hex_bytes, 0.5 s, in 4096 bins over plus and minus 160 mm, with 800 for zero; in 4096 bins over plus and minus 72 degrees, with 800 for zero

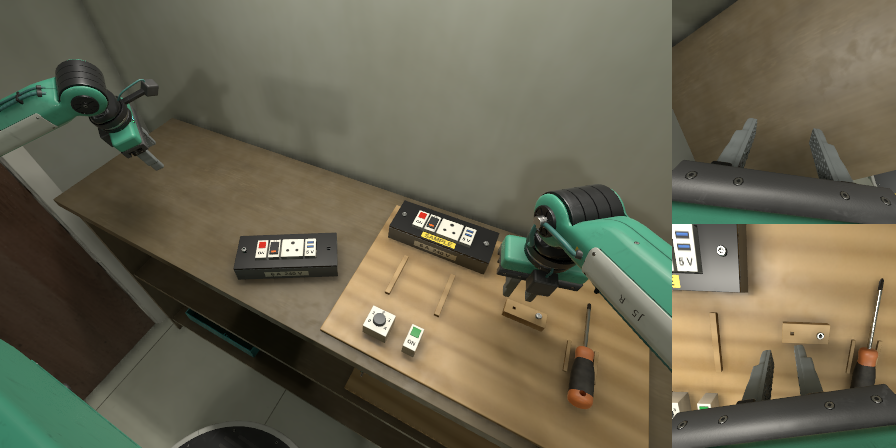R 286 543 308, 3 100 8, 96 -1 -29, 24. L -439 489 653, 7 94 34, 43 28 -86, 61. Base. Camera 635, -3 76 65, 100 4 0

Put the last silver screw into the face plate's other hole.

7E4A6291B80E77A71AC708038037FE800800800724800800800
